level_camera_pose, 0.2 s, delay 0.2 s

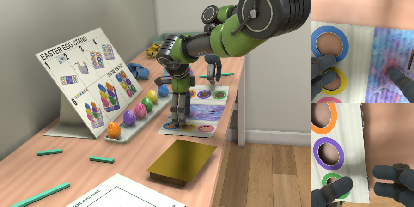R 178 415 1187, 2 100 5, 34 -5 94, 23, tips 0 -20 128, 12 20 130, -12 20 130. L 49 444 984, -1 100 0, 34 0 94, 70, tips 0 44 146, 12 -43 147, -12 -43 147. Base. Camera 462, -3 37 93, 100 9 0
R545604547502600505534495594023t500500500i500500500m500500500 L512611496499600500534500594070t500500500i500500500m500500500 B500500500

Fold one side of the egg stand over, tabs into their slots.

R545609546494598481534520592022t500499501i500499501m500498500 L513613496500600500534500594071t500501500
